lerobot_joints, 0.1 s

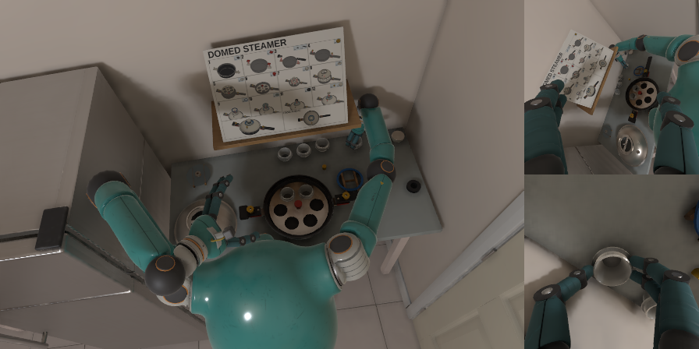R joints 77 53 -45 38 -103 89 44, 620 -429 892, 5 9 -99, -70 71 2, 49, tips 0 -34 145, 12 33 147, -12 33 146. L joints 158 49 -23 118 -68 109 -47, 103 10 1434, 70 -55 -45, -67 -29 -68, 126, tips 0 75 145, 12 -74 147, -12 -74 147. Torso joints 465. Base. Camera -279 -93 2178, 53 5 -85, -11 -99 -12
{"right_j1.pos": 77.3, "right_j2.pos": 52.9, "right_j3.pos": -45.0, "right_j4.pos": 38.4, "right_j5.pos": -103.4, "right_j6.pos": 89.0, "right_j7.pos": 43.7, "right_grip.pos": 39, "right_thumb_x.pos": 0.0, "right_thumb_y.pos": -33.7, "right_thumb_z.pos": 145.4, "right_index_x.pos": 11.5, "right_index_y.pos": 32.9, "right_index_z.pos": 146.6, "right_middle_x.pos": -11.5, "right_middle_y.pos": 32.7, "right_middle_z.pos": 146.5, "left_j1.pos": 157.9, "left_j2.pos": 48.9, "left_j3.pos": -23.4, "left_j4.pos": 118.5, "left_j5.pos": -67.8, "left_j6.pos": 108.9, "left_j7.pos": -47.5, "left_grip.pos": 100, "left_thumb_x.pos": 0.0, "left_thumb_y.pos": 75.1, "left_thumb_z.pos": 145.4, "left_index_x.pos": 11.5, "left_index_y.pos": -74.1, "left_index_z.pos": 146.5, "left_middle_x.pos": -11.5, "left_middle_y.pos": -74.1, "left_middle_z.pos": 146.5, "t1.pos": 465.5, "forward.pos": 0.0, "left.pos": 0.0, "turn_left.pos": 0.0}

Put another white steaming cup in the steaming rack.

{"right_j1.pos": 77.3, "right_j2.pos": 52.9, "right_j3.pos": -45.0, "right_j4.pos": 38.3, "right_j5.pos": -103.5, "right_j6.pos": 89.0, "right_j7.pos": 43.6, "right_grip.pos": 25, "right_thumb_x.pos": 0.0, "right_thumb_y.pos": -27.5, "right_thumb_z.pos": 144.7, "right_index_x.pos": 11.5, "right_index_y.pos": 28.8, "right_index_z.pos": 146.6, "right_middle_x.pos": -11.5, "right_middle_y.pos": 28.0, "right_middle_z.pos": 145.7, "left_j1.pos": 157.9, "left_j2.pos": 48.8, "left_j3.pos": -23.4, "left_j4.pos": 118.5, "left_j5.pos": -67.8, "left_j6.pos": 108.9, "left_j7.pos": -47.5, "left_grip.pos": 100, "left_thumb_x.pos": 0.0, "left_thumb_y.pos": 75.1, "left_thumb_z.pos": 145.4, "left_index_x.pos": 11.5, "left_index_y.pos": -74.1, "left_index_z.pos": 146.5, "left_middle_x.pos": -11.5, "left_middle_y.pos": -74.1, "left_middle_z.pos": 146.5, "t1.pos": 465.4, "forward.pos": 0.0, "left.pos": 0.1, "turn_left.pos": 0.0}
